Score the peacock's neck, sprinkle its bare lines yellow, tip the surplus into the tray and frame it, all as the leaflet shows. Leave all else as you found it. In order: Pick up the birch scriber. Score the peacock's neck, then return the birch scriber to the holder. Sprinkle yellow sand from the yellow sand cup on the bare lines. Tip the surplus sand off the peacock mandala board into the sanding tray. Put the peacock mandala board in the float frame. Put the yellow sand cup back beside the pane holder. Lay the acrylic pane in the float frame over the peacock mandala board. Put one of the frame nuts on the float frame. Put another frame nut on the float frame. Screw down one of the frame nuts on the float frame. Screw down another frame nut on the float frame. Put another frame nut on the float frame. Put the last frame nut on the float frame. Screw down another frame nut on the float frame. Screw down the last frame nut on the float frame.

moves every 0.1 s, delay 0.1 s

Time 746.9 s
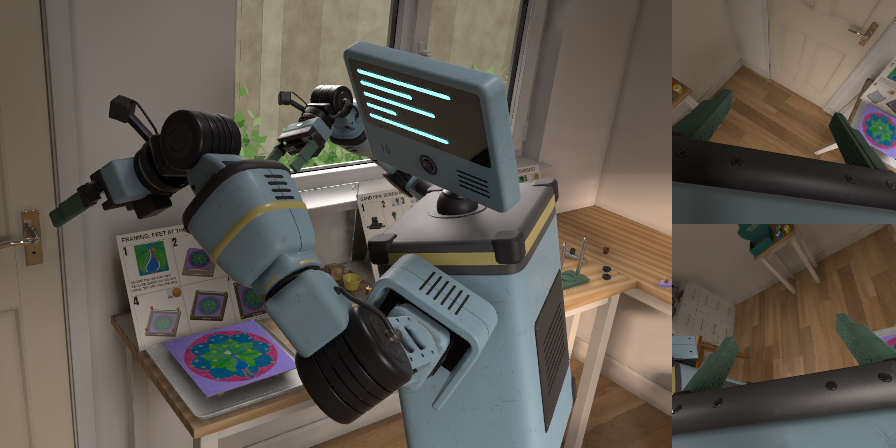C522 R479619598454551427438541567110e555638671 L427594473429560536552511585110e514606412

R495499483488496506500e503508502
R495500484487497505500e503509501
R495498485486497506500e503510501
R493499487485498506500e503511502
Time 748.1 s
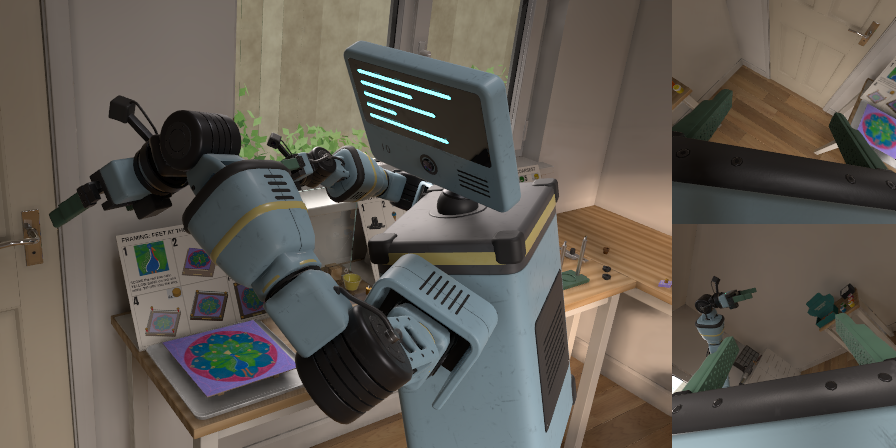C522 R465622589439486422433562541110e560652673 L427594473429560536552511585110e514606412

R479527523487519496500
R479535528490522494500
R482541530492523492500e508512501
R485549533494523489500e508512500
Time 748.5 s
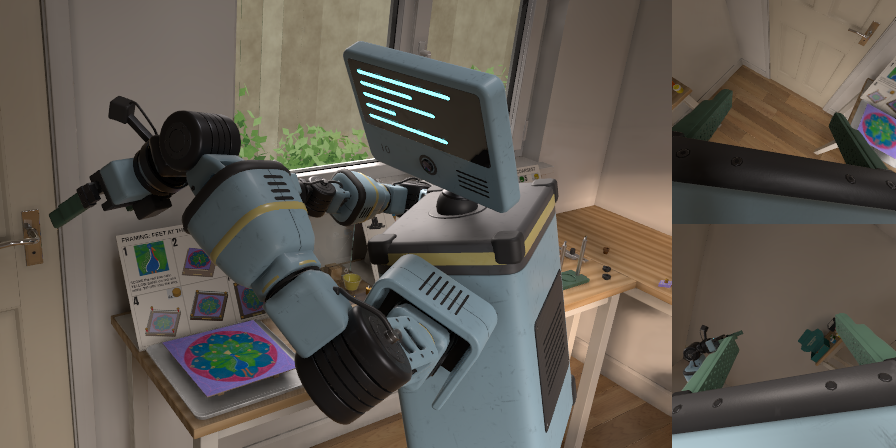C522 R456634600418480447451574547110e564657673 L427594473429560536552511585110e514606412

R490556534496523487500e508512500
R495560534499523485500e508510500
R502566534501523483500e508510500
R509567533503522481500e508509500
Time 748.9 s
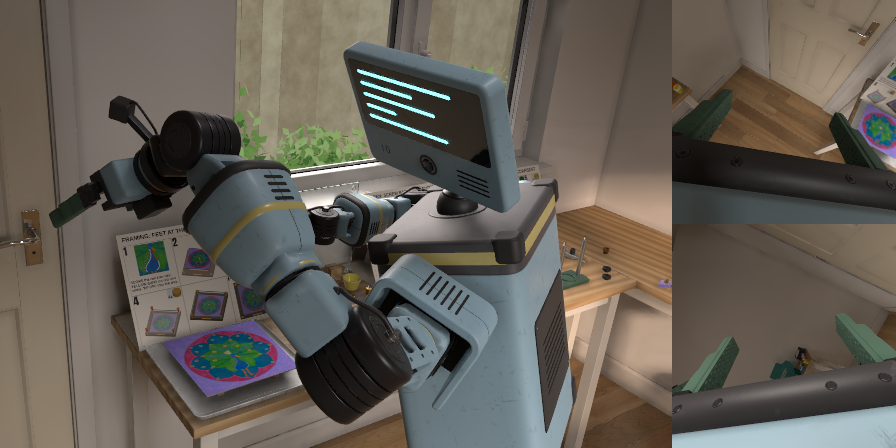C522 R452656613404494474481582554110e566661674 L427594473429560536552511585110e514606412

R516570531505521479500e508510500
R523568529507519479500
R529567527507517478500
R535563524508515477500
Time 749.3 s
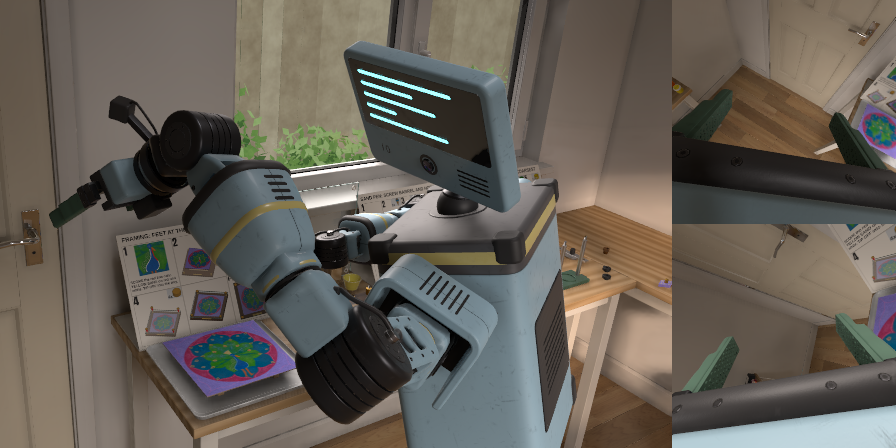C522 R461689628404527509527575560110e571666674 L427594473429560536552511585110e514606412

R539559522509514476500
R542554519509512476500
R544549516508510477500
R543541514508508479500e507509499
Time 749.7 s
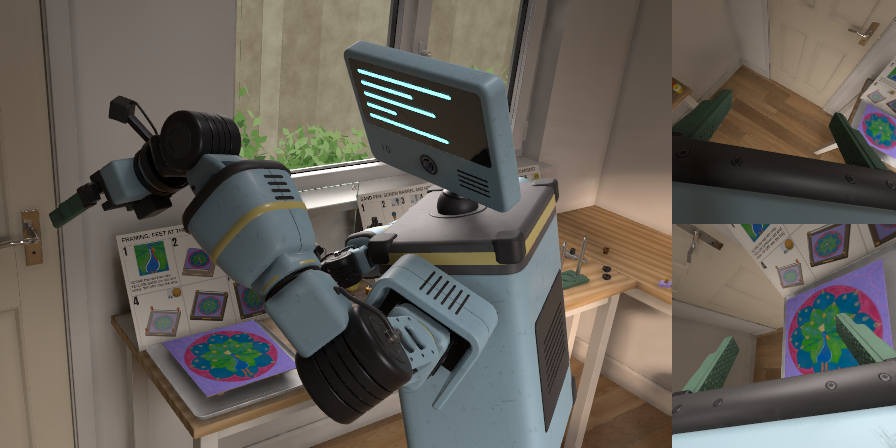C522 R478713637422555531561551561110e574669673 L427594473429560536552511585110e514606412

R543535512508507480500
R541530510507506480500
R537524509507504482500
R534520507506503485500
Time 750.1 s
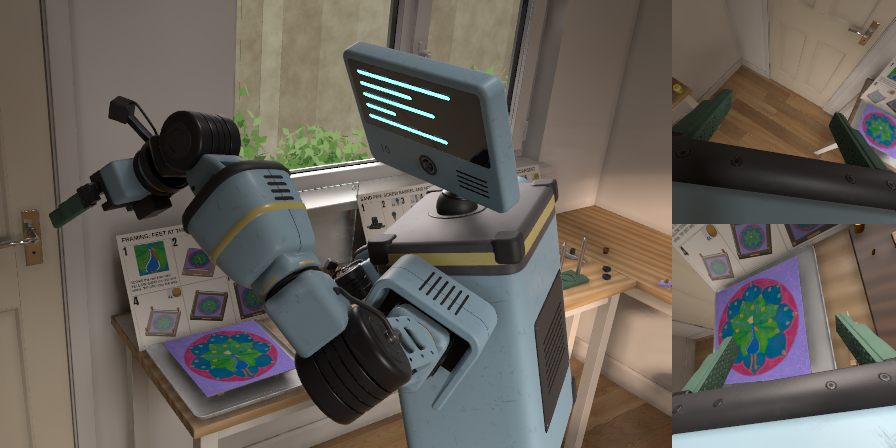C522 R494727641442569543576527559110e576671673 L427594473429560536552511585110e514606412

R530516505505503487500
R524511504504502489500
R518508503503501491500
R513506502502501494500
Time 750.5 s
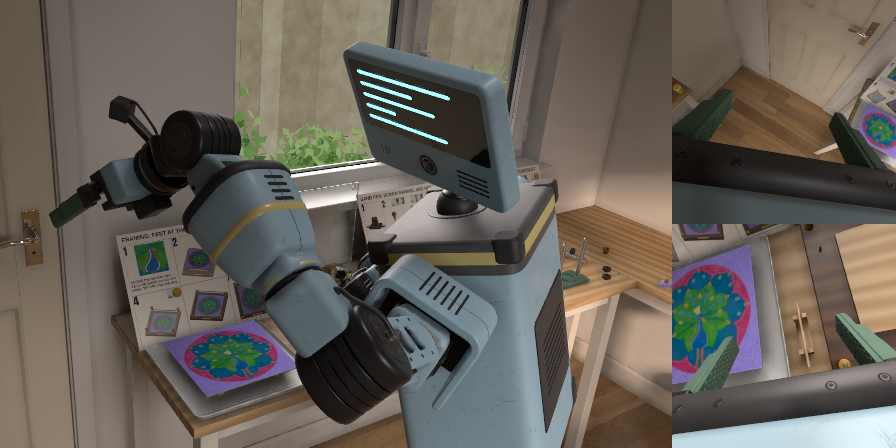C522 R508734644459575552582505557110e578672673 L427594473429560536552511585110e514606412

R508504501501501496500
hold
hold
hold
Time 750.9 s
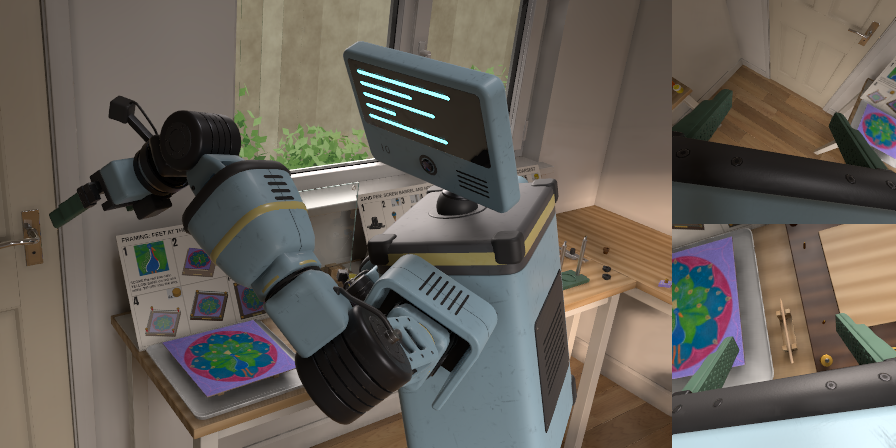C522 R511735645464577553582500557110e578672673 L427594473429560536552511585110e514606412

R500500500
L499502500501500500500
L497505501502501499500
L494508503504502499500e498505498
L492511504506502499500e497508497
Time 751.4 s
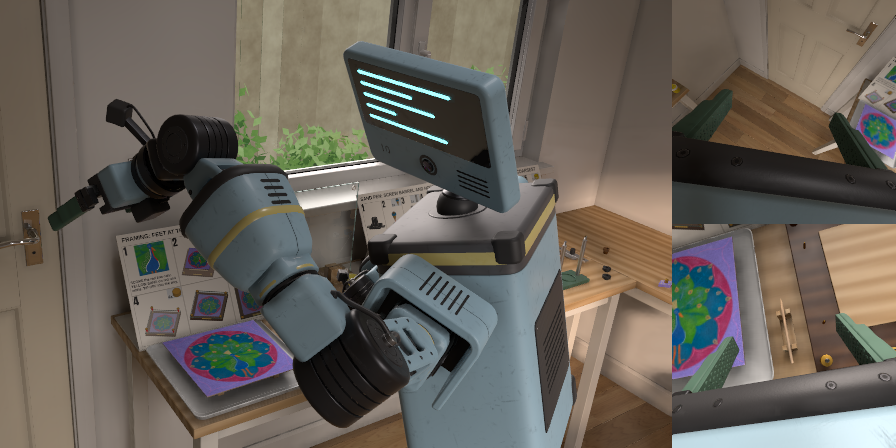C522 R511735645464577553582500557110e578672673 L426596473430560539554508584110e513608412

L490514505508502498500e495512497
L488519507509503498500e493515497
L487522510511503498500e493518496
L486523512513503497500e492520496
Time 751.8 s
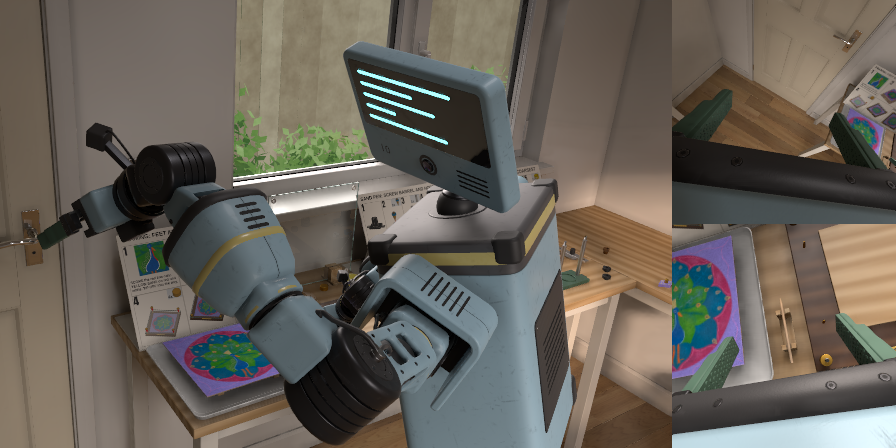C522 R511735645464577553582500557110e578672673 L421604477433556550557495582110e511614410

L485527514515504496500e489523497
L484530517516504496500e487527498
L484531521518504496500e487529499
L484534525519504495500e486529501
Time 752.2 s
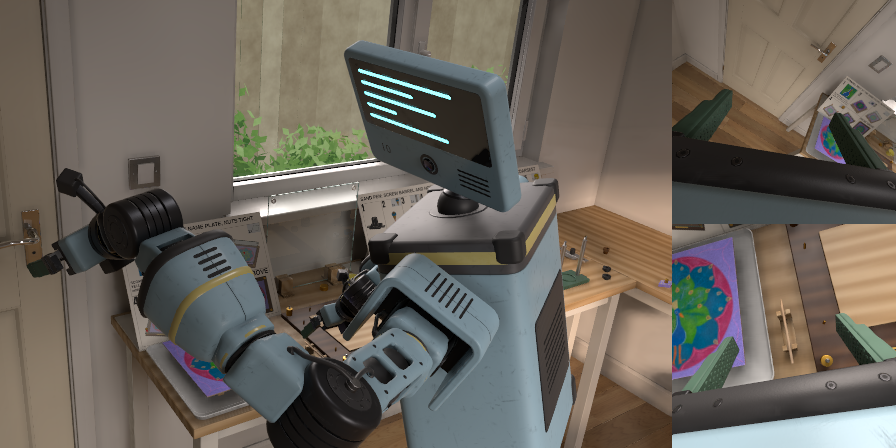C522 R511736645464577553582500557110e578672673 L414616484440546566560472575110e505625409

L486534528520503494500
L487536532521503493500
L488536536522502493500
L489538540523502492500e481535511
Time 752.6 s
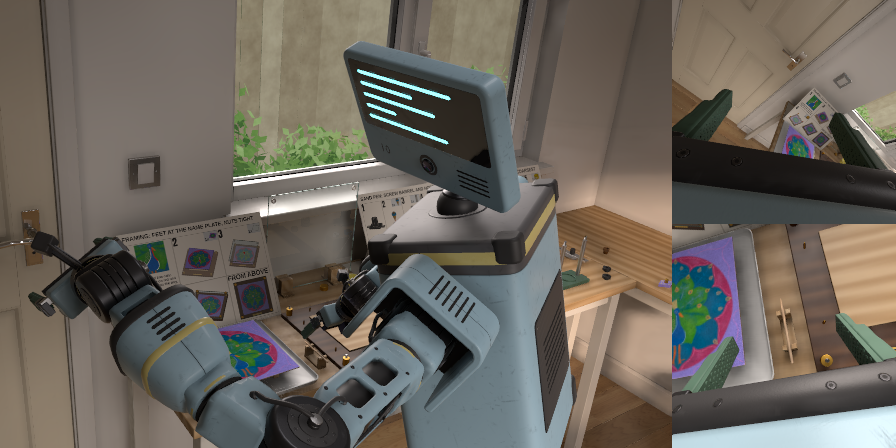C522 R511735645464577553582500557110e578672673 L409631498447528580559445559110e498639412

L492538543523501491500e482535513
L496538547522501490500e481534516
L500538550521500488500e481533519
L503540553520500487500e481534523
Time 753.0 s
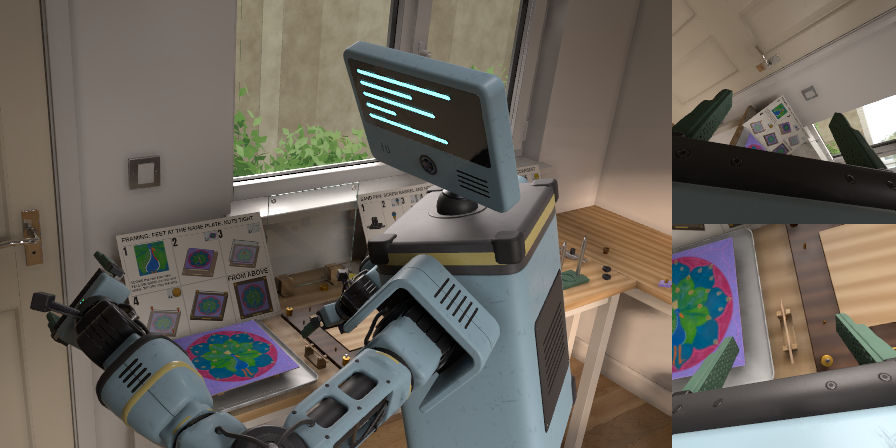C522 R511735645464577553582500557110e578672673 L407646515450510586552424539110e492650416

L507538554519499487500e481532526
L511540555517498486500
L517542558516498485500e482528530
L522539558514498485500
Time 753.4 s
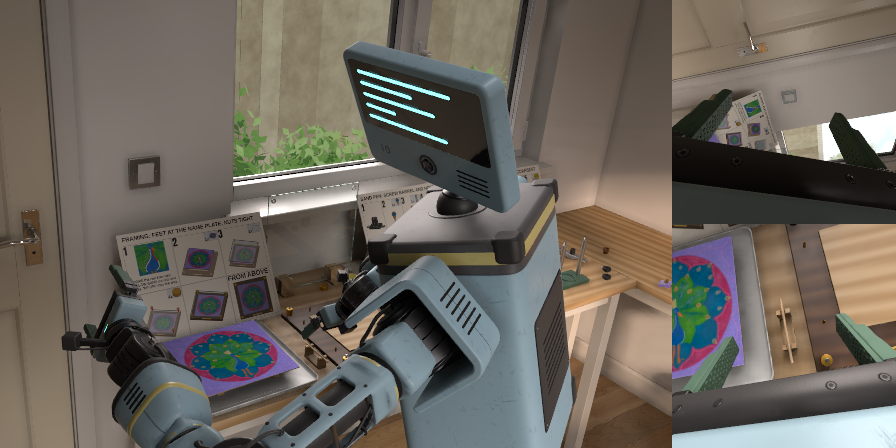C522 R511735645464577553582500557110e578672673 L411664542449495586531406513110e482667430

L527541557510499485500
L532541556508499485500e485521536
L536539552505498485500e486516536
L540538549503498486500e487513537
